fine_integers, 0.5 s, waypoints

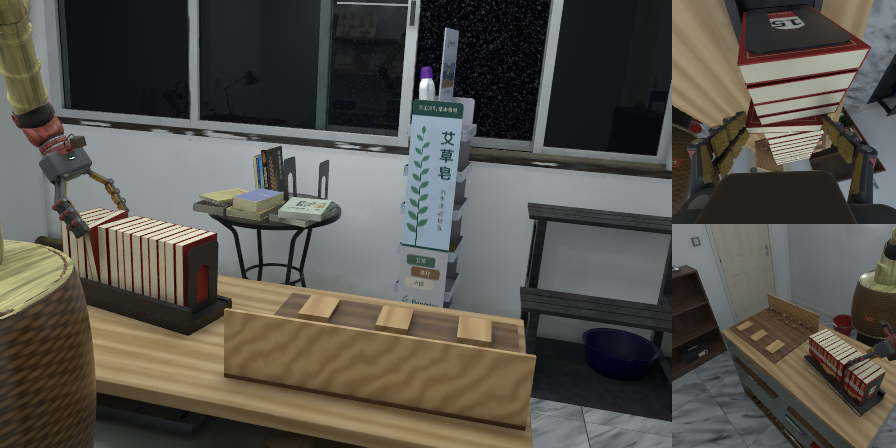R 640 125 188, -4 -58 -81, 94 -29 16, 112. Base. Camera -595 -602 588, 95 15 -27, 17 -98 5
63965,12481,18809,21352,14973,-5261,11244,0,0,0

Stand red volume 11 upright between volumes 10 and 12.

63955,12484,18889,21353,14975,-5289,12356,-4,-24,-1
